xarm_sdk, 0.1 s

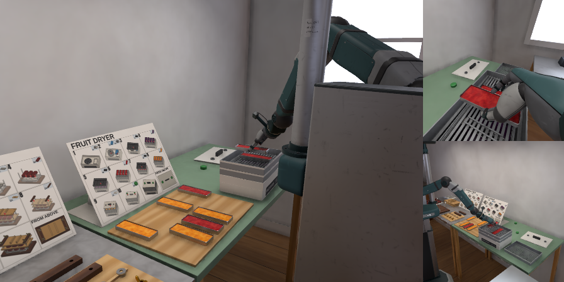R 354 654 187, -25 55 -80, 91 41 0, 26, tips 15 17 124, 15 73 125, 6 45 62. Base. Camera -630 -162 548, 65 71 -26, 74 -67 2
arm.set_servo_cartesian([353.9, 653.8, 187.2, 179.9, -37.1, 114.3])
arm.set_gripper_position(234)
arm.move_thumb(15.3, 17.5, 124.2)
arm.move_index(15.5, 72.9, 125.2)
arm.move_middle(6.1, 44.8, 62.5)
base.move(0.0, 0.0, 0.0)

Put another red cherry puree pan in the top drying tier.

arm.set_servo_cartesian([351.6, 653.5, 182.9, 180.0, -37.6, 114.0])
arm.set_gripper_position(98)
arm.move_thumb(17.6, 35.3, 120.4)
arm.move_index(17.3, 55.1, 121.3)
arm.move_middle(6.1, 44.8, 62.4)
base.move(0.2, 0.0, 0.0)
